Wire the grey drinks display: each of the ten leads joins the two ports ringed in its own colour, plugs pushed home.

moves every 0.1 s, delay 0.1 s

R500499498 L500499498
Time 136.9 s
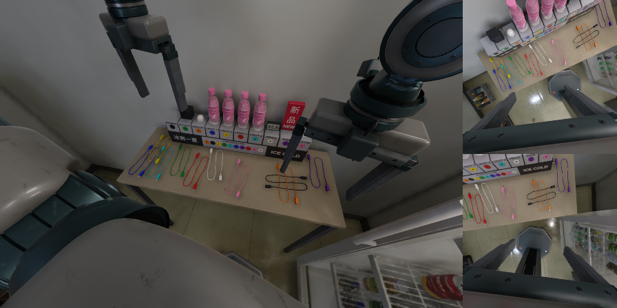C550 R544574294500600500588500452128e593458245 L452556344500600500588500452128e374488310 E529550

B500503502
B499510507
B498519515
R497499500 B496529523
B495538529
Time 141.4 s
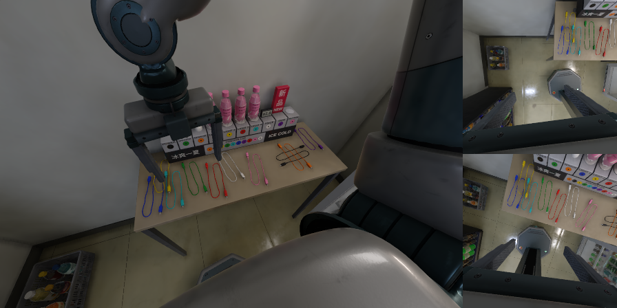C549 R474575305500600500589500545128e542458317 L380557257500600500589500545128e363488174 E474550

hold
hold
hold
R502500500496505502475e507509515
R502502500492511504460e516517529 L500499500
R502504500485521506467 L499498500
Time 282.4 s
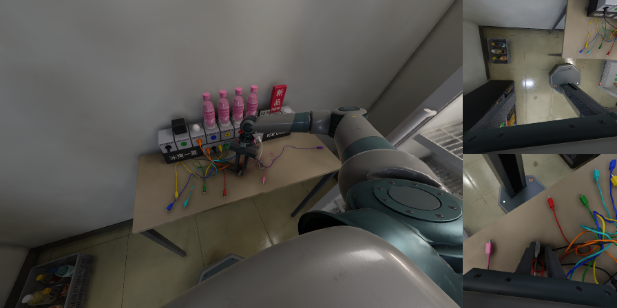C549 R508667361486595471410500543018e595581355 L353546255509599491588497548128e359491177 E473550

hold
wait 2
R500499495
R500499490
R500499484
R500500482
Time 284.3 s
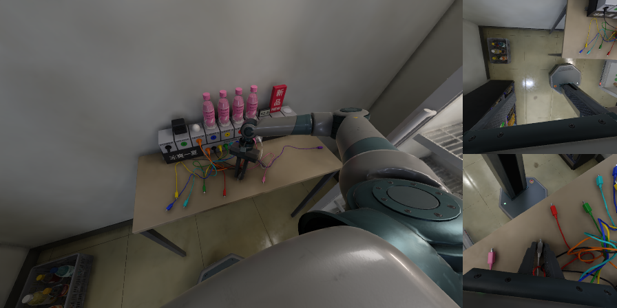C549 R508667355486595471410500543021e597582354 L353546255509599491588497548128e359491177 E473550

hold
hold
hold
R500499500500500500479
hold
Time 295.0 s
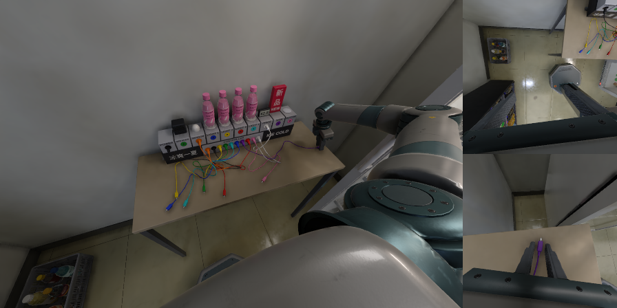C549 R629667408532595502507500400027e630566333 L353546255508599491588497548128e359491178 E473550

hold
R500499499
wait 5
R499499500
hold
hold
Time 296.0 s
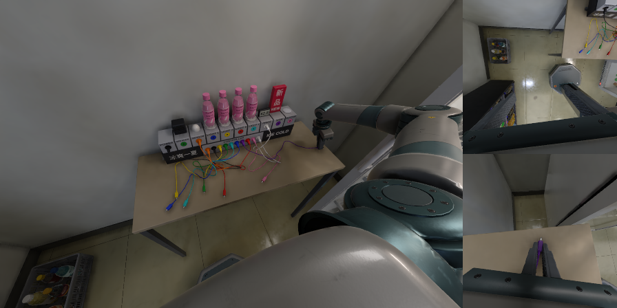C549 R629667408532595502507500400012e630566333 L353546255508599491588497548128e359491178 E473550

hold
hold
R499488499
R497475498500498500500
R492456496500492500500
R485443494500485500500
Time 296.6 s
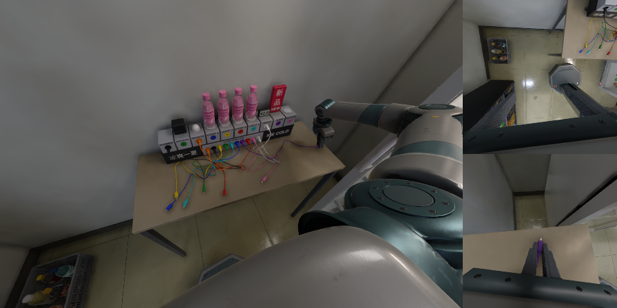C549 R628665408532595503508500400012e630565332 L353546255508599491588497548128e359491177 E473550

R472438490500473500500
R461441486500462500500
R451450485500452500500
R445460486500447500500
R441469490499445500500
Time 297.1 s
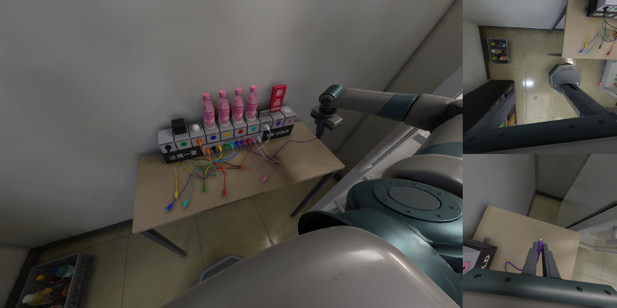C549 R617642404529594516546500411012e639555323 L353546255508599491588497548128e359491178 E473550

R438477494499444500500
R435484500499444500500
R433490506500444500500
R431496514500445501500
R432501522500447501500
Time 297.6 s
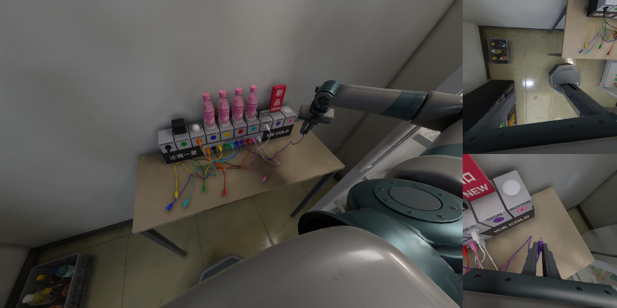C549 R588633403508595532598499478012e641553320 L353546255508599491588497548128e359491178 E473550

R441507531500456501500e476514533
R454511536501468500500e473515534
R471511534501481500500e475511530
R483510527501490500500
R492506516
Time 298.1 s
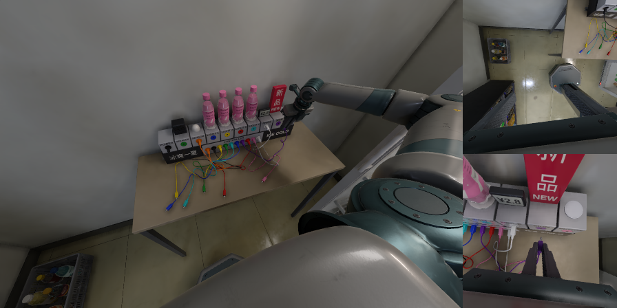C549 R568636416491595530596500529012e632558332 L353546255508599491588497548128e359491177 E473550

R497502508501498500500
R500500503
hold
hold
hold
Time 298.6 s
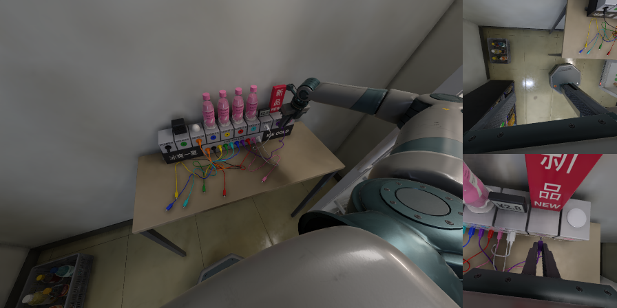C549 R567638419490595531595500532012e629559335 L353546255508599491588497548128e359491177 E473550

hold
R499499500
R499499501
R499499503
R498499505
R498499507
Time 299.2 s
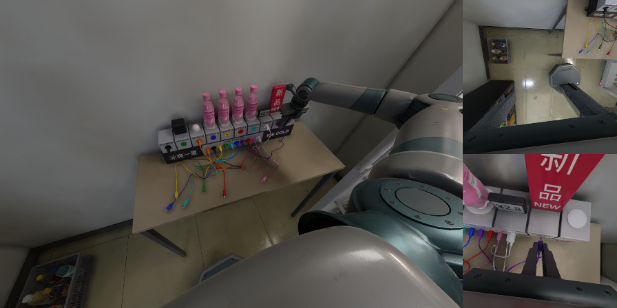C549 R566638420490595531595500532012e628560335 L353546255508599491588497548128e359491178 E473550

R497499509
R496499511
R496499514
R496500514
R496500513
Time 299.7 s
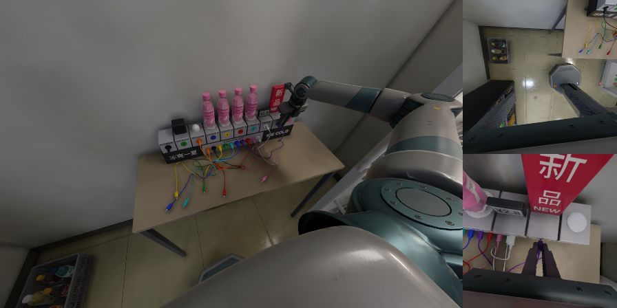C549 R565638423490595529595500532012e626561339 L353546255508599491588497548128e359491179 E473550

R497500512
hold
hold
hold
hold
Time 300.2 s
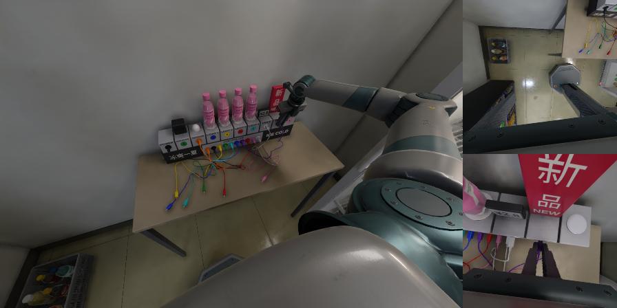C549 R565638424491595528595500532012e624561341 L353546256508599491588497548128e359491180 E473550

R499499504
R500499499
R500499498
hold
hold
hold
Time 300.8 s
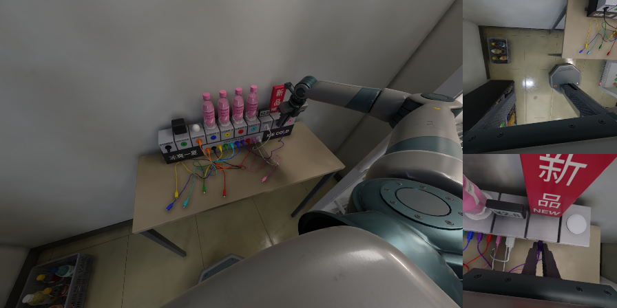C549 R566638423490595530595500531012e626560337 L353546256508599491588497548128e359491178 E473550

hold
hold
R499498499500500500515
hold
hold
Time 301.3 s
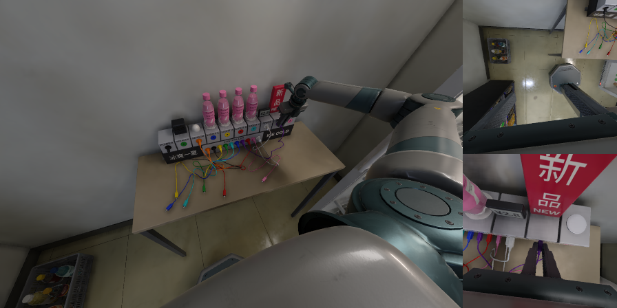C549 R565638423490595531595500532026e626560337 L353546255508599491588497548128e359491177 E473550

R501499498
R502494495
R503484489
R499475475500495501500
R491471456500487500500
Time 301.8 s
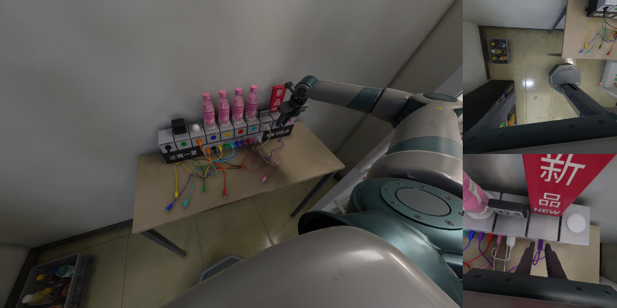C549 R566636421490595531595500531027e627560336 L353546255508599491588497548128e359491177 E473550

R477476442500478500500
R464485435500470500500
R451494436500463500500
R441501440499459500500
R434504445499456500500
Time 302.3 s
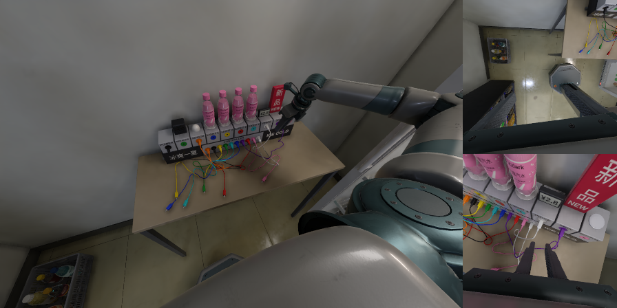C549 R556628401482594527581499559027e634556329 L353546255508599491588497548128e359491178 E473550

R430506450499455501500e479509524
R429505452499454501500
R429505454499454501500
R429504454499454500500
R429505455500455500500
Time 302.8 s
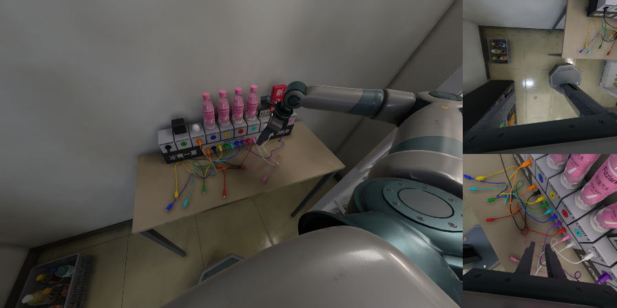C549 R531630382470595512537500593027e626559338 L353546255508599491588497548128e359491178 E473550

R429505456500455501500
R429506457500455501500e438516541
R430506459500456501500
R430507460500456500500
R430509462500456500500
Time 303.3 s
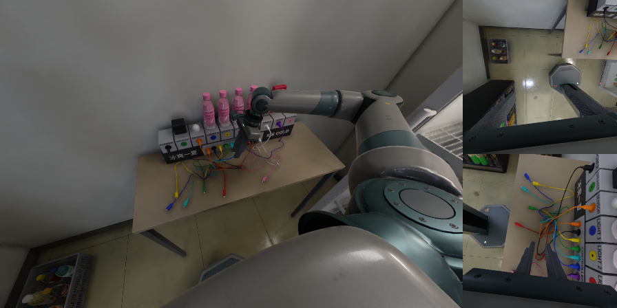C549 R499633362469595489467500594027e604567354 L353546255508599491588497548128e359491177 E473550

R429509463500456500500
R429509465500457500500e407512525
R430510466500457501500
R431510467500458501500
R431511467500458501500
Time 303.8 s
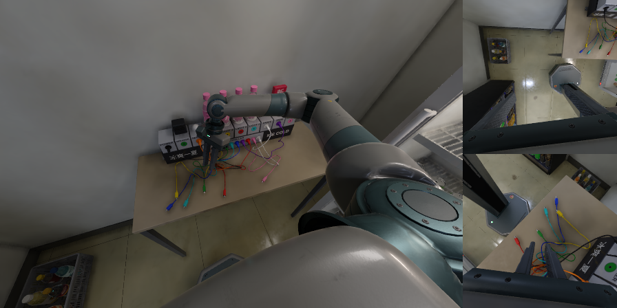C549 R473636348480595474421501562027e567573366 L353546255508599491588497548128e360491177 E473550

R432514468500459500500
R434520469500459501500
R443528473501464501500e413511482
R456536479501472501500
R471537487501482501500
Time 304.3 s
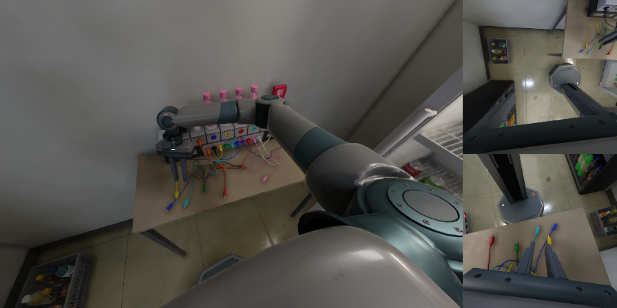C549 R443644334500594467400501501027e528577364 L353546255508599491588497548128e360491177 E473550

R483532493501489501500
R492522496
R497512498501497501500
R499506499
hold
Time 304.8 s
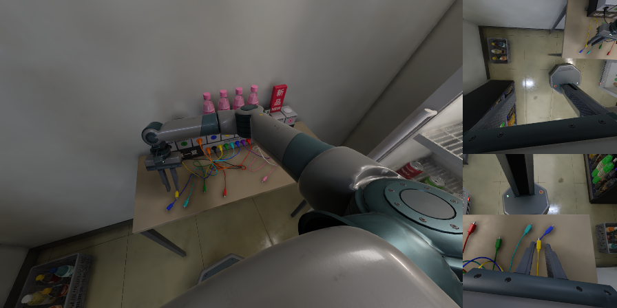C549 R434656331506595468401500483027e515582358 L354546255508599491588497548128e360491177 E473550

hold
hold
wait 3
R502499500
R503499500
hold
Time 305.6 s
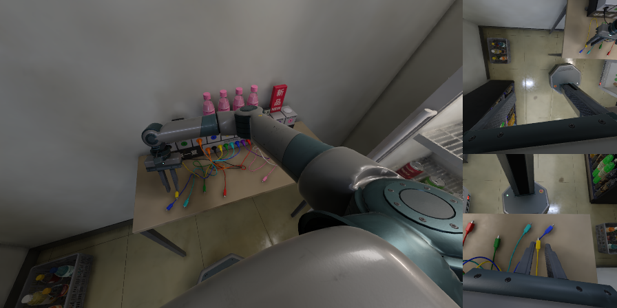C549 R434657331506595468401500483027e515583358 L354546255509599491588497548128e360491177 E473550

hold
hold
hold
R502505499497498500500
R504511499495495499500
R505519499494494499500
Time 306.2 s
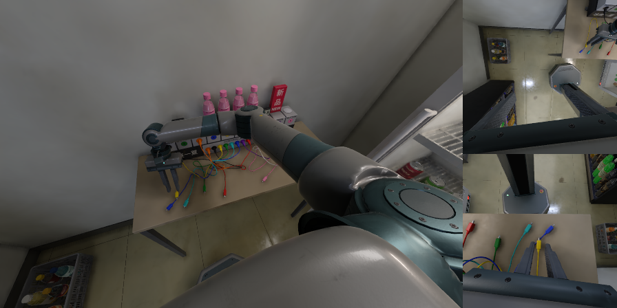C549 R434657331506595468401500483027e515583358 L354546255509599491588497548128e360491177 E473550

R505523500495494499500
R504522500
R503518499
R501510499
R501506499
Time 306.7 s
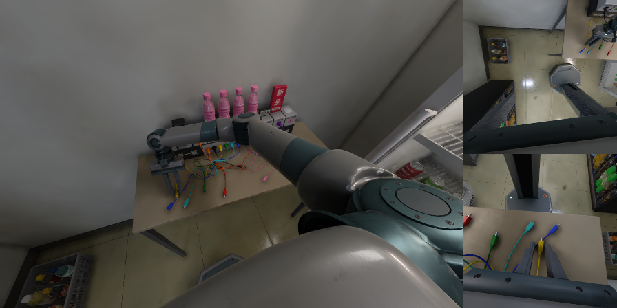C549 R435665331510592462403500476027e513588355 L354546255509599491588497548128e360491177 E473550

hold
hold
hold
R501499500500500500473
hold
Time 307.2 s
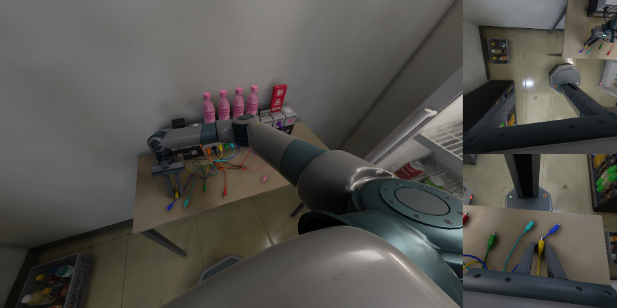C549 R435667331509592462403500476027e513589355 L354546255509599491588497548128e360491177 E473550

hold
hold
hold
hold
R503487500503501501500
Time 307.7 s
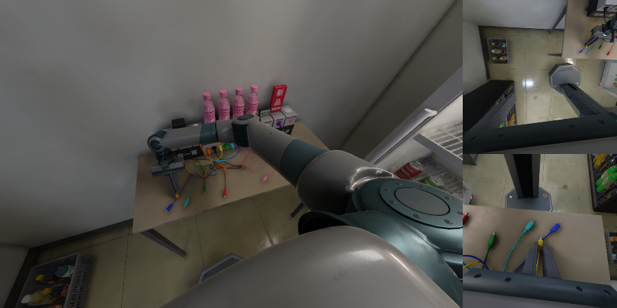C549 R435667331510592462403500476012e513589355 L354546255509599491588497548128e360491177 E473550

R505474501506504502500e510482511
R511455504510512502500e523470519
R519443507512521501500e534464523
R529442513510534500500e549466524
R538448518507546500500
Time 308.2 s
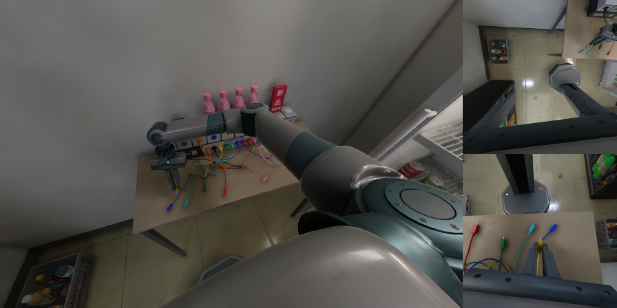C549 R439653333503596473400500491012e520582360 L354546255509599491588497548128e360491177 E473550

R544459523503553499500
R546467524501557500500
R546472525499558500500
R546474525499558500500
R546477526499558499500e562489499
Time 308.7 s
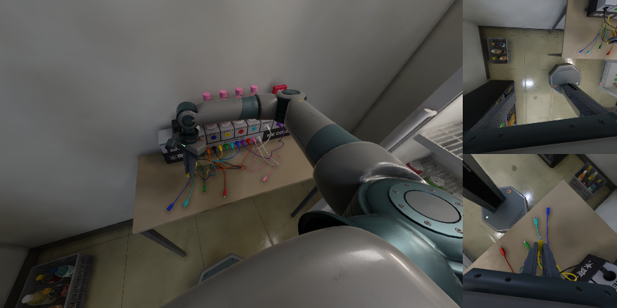C549 R456638342485597482422499562012e547573367 L353546255509599491588497548128e360491177 E473550

R546480528499558499500e560487497
R545485532500558499500
R545490535500558500500
R544495539500558500500
R544499541500558500500
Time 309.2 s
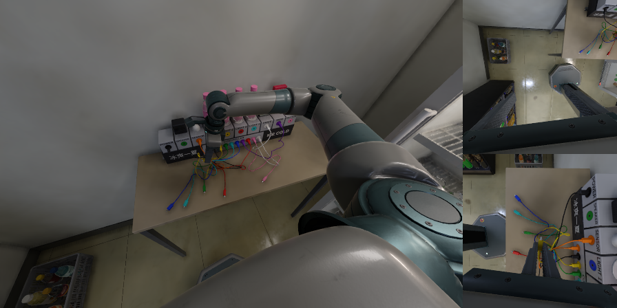C549 R474631355477597499493500600012e572569366 L353546255509599491588497548128e360491177 E473550

R544501543500558500500
R543503544500558500500
R542504546500558500500e522500492
R539506549500556500500e515501494
R530510553500550500500e503503498
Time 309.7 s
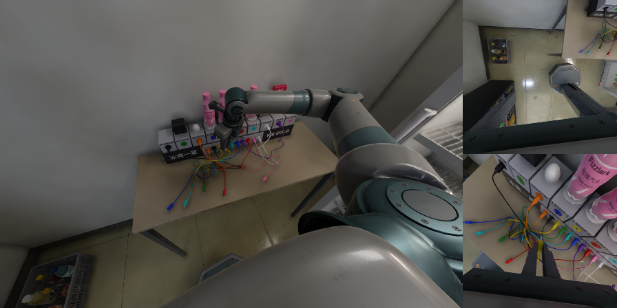C549 R491632374483597516569500573012e587569362 L353546255509599491588497548128e359491177 E473550

R519514554501541500500e491505502
R507514545501528500500e485506504
R500512534501517500500
R497507520
R498504510
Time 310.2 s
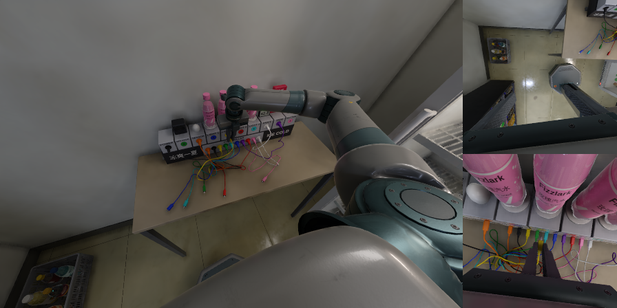C549 R496637392492597521594500534012e585571362 L353546255509599491588497548128e359491177 E473550

hold
hold
hold
hold
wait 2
R500499499
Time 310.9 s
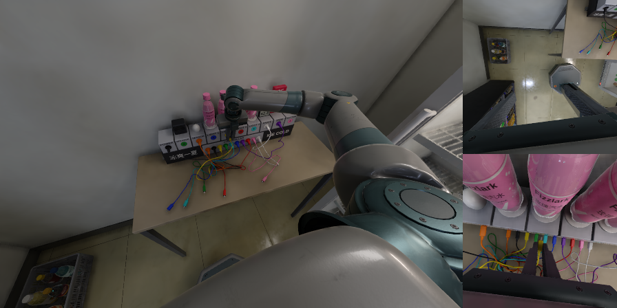C549 R495638394492597522595500532012e584572362 L353546255509599491588497548128e359491177 E473550

hold
R500499499
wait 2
R500499500
R499499502
R499499503
R499499505
R498499507
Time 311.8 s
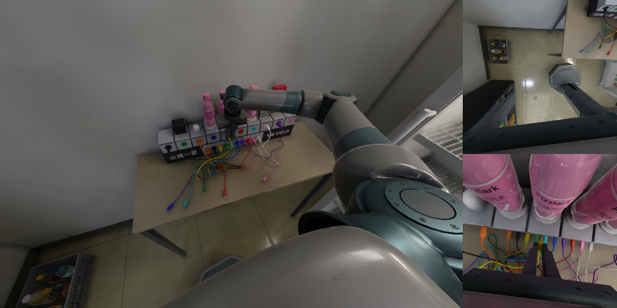C549 R495638395492597522595500532012e583572362 L353546255509599491588497548128e359491177 E473550

R498499509
R497499511
R496499512
R496500512
R496500512
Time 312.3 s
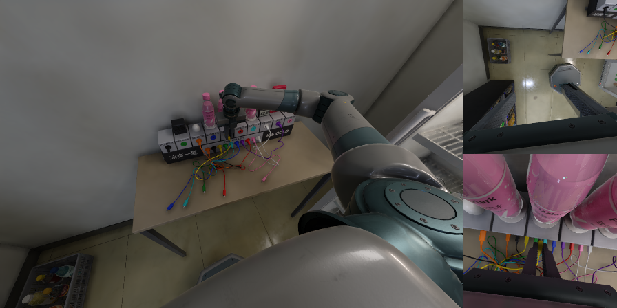C549 R494638398493597521595500532012e581572363 L353546255508599491588497548128e359491178 E473550

hold
hold
hold
hold
hold
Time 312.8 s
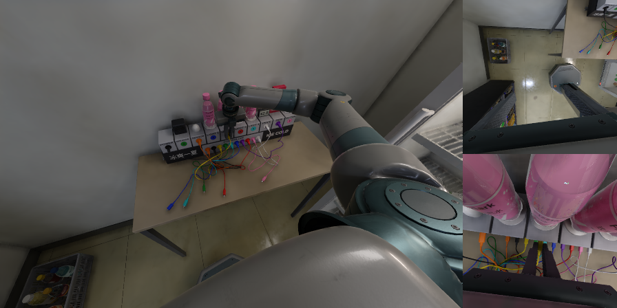C549 R493638399494598520595500532012e580572364 L353546256509599491588497548128e359491179 E473550

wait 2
R497499510
R496499511
hold
R497499510
R499499505
R500499499
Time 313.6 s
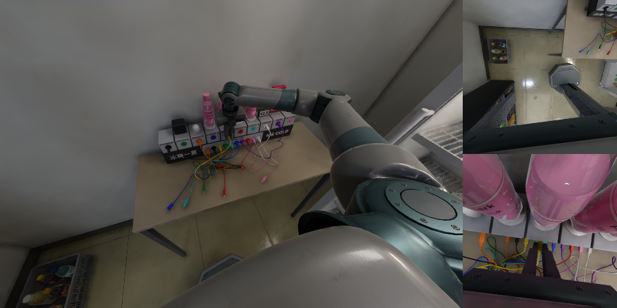C549 R493638400494598519595500532012e579572365 L353546256508599491588497548128e359491179 E473550

R501499498
R500499498502500501500
hold
hold
hold
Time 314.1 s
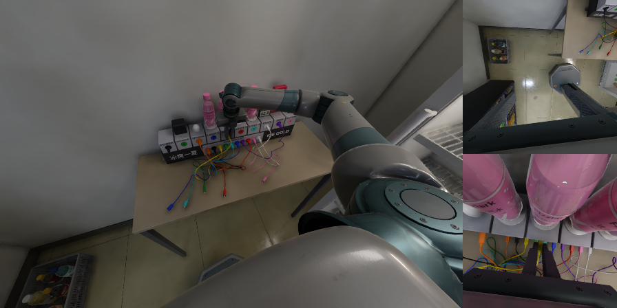C549 R494638398493597522595500532012e581572363 L353546255509599491588497548128e359491177 E473550

hold
R500499498500500501515
hold
hold
R501499499500500500500
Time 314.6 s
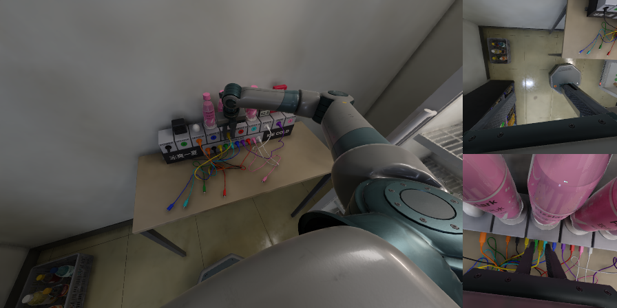C549 R494638398493597522595500532027e582572363 L353546255509599491588497548128e359491177 E473550

R503494497
R504484491
R503475477500496500500
R500471457500489500500
R492476440500480500500
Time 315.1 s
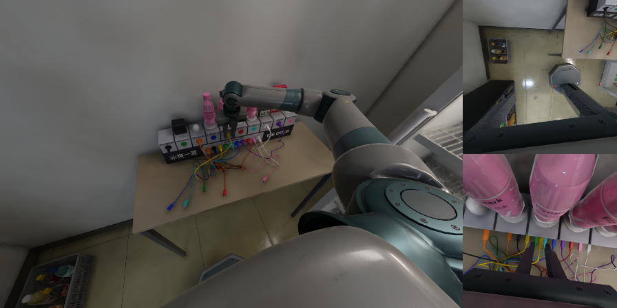C549 R494636396493597522595500532027e583570362 L353546255509599491588497548128e359491177 E473550

R482486430501471500500e500497501
R472497427501463501500e491501503
R464504427502457502500e483506504
R459507428502454503500e478507506
R456507429502452503500e471509507
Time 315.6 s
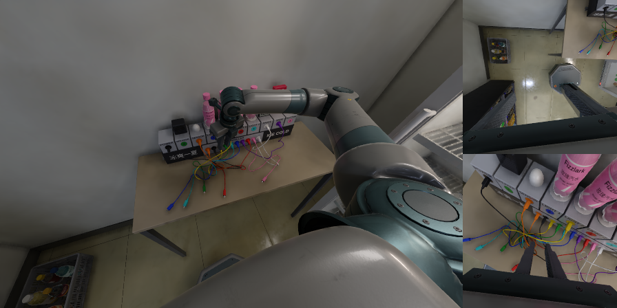C549 R486629369483597519574500567027e583569363 L353546255509599491588497548128e359491178 E473550

R454508430501450504500
R451509432501449504500
R448511435500447504500
R444512441500446503500
R440514447499444502500
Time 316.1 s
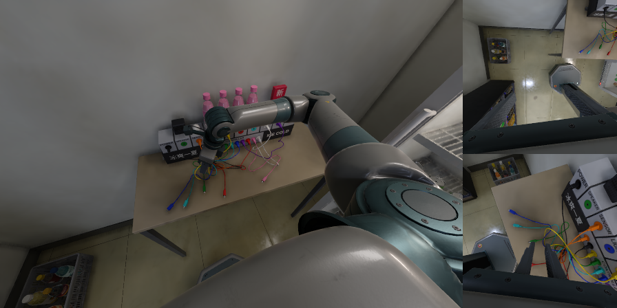C549 R469632344471595506520499598027e568574366 L353546255509599491588497548128e359491177 E473550

R437516453499443501500
R436520458499444501500
R438527462499447501500
R448534469500455501500
R462540478500467502500
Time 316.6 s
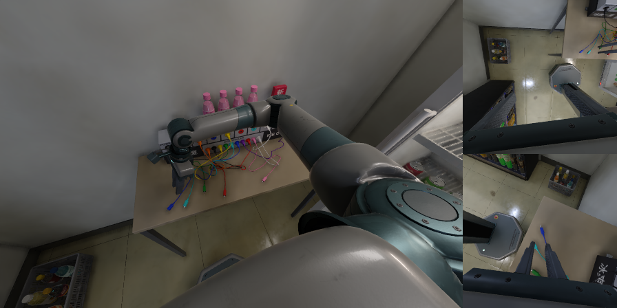C549 R442641322476595480438501578027e538578365 L353546255508599491588497548128e360491177 E473550

R477538487500479502500
R489532494500488502500e483515491
R496522498501494501500e490510494
R499513499e495505497
hold
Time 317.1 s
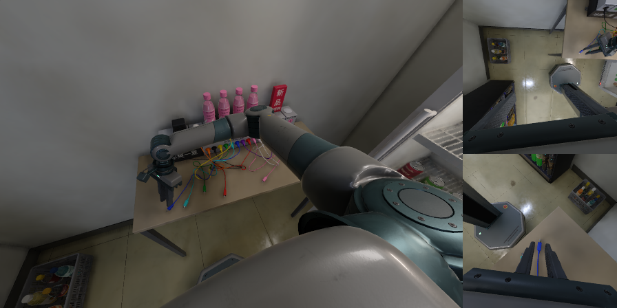C549 R431655316483594472416501554027e523584360 L354546255508599491588497548128e360491177 E473550

hold
hold
hold
hold
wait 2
R502499500
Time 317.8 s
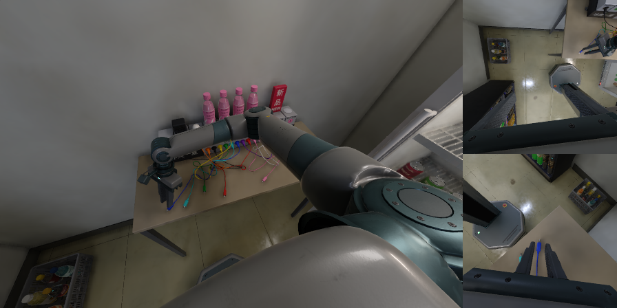C549 R431657316483595473416500554027e523585360 L354546255509599491588497548128e360491177 E473550

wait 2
R503505501500499500500
R504512502500498500500
R505520502
R505524502500498500500
R503522501
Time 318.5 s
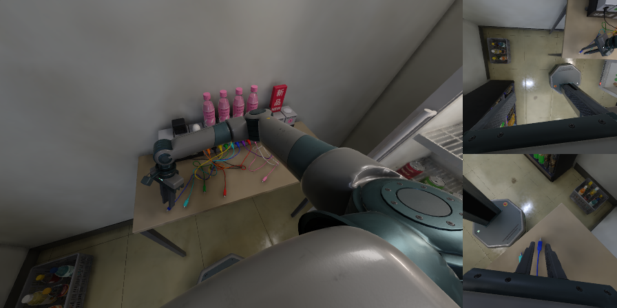C549 R431661316483595472415500552027e524587360 L354546255509599491588497548128e360491177 E473550

R502517501
R501511500
hold
hold
hold
